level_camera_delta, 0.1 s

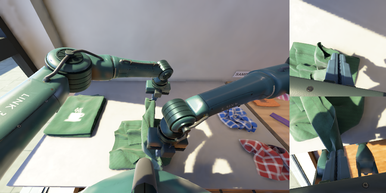R 53 409 163, -11 99 0, 99 11 -1, 2. L 53 408 449, -9 96 27, 100 9 0, 3. Base. Head 0 41. Camera 1404, 0 66 75, 100 0 0

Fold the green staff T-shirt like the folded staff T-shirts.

R500500499500500500498 L501500500500500500497 B497471499 E500500
